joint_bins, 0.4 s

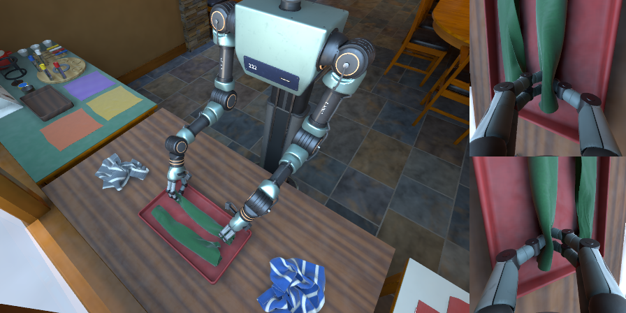R joints 6 -4 82 15 -61 -8, 557 -144 812, 45 28 -84, 88 -1 47, 3, tips 0 -9 144, 12 10 146, -12 10 146. L joints 7 -5 81 14 -61 -9, 560 131 811, 44 -30 -85, -88 1 -47, 6, tips 0 11 144, 12 -12 146, -12 -12 145. Torso joints 816. Base. Camera 797 360 1724, -49 -38 -78, -61 79 0

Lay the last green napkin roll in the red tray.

135 129 123 127 115 133 33 128 115 131 128 138 131 128 139 130 135 129 123 127 117 133 25 128 138 131 128 120 130 128 121 130 128 128 128 128
